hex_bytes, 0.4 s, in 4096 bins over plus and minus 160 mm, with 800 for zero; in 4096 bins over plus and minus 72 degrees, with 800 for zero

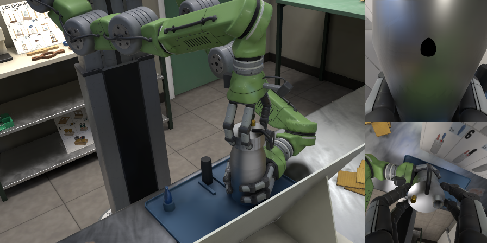R 101 457 709, 0 100 0, -55 -1 -84, 56, tips 19 -37 146, 18 36 146, -18 37 146, -18 -37 146. L 70 589 683, -74 13 -66, -67 0 75, 31, tips 19 26 144, 18 -21 143, -18 -21 143, -18 22 143. Base. Camera 638, -5 50 86, 100 9 0

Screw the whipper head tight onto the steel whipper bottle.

808802811802803D40ABD800800800800800800800800800800800800800800800800800800E06800800800800800800800800800800800800800800800
